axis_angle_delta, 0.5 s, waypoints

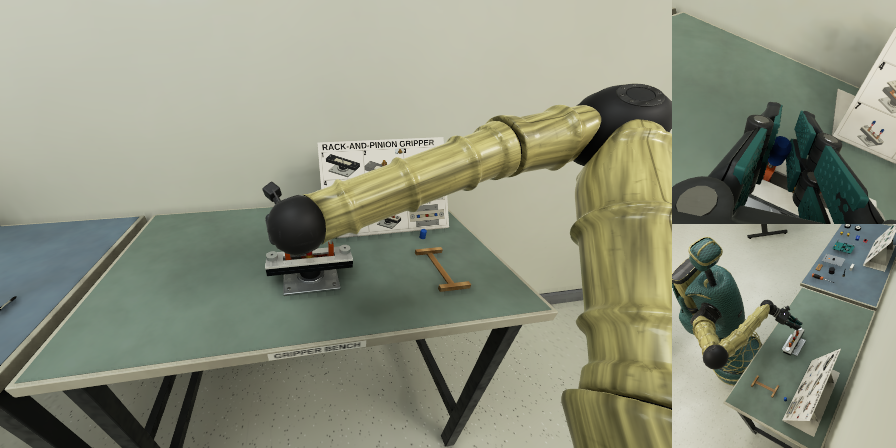R 666 -33 161, 85 7 -52, 8 -100 1, 17. Head -14 32. Camera 137 -22 488, 82 -21 -53, -24 -97 0

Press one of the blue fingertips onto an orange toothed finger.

position: 0.0 0.0 -0.5; rotation: -0.58 0.81 0.04 0.1; gripper: 0.0
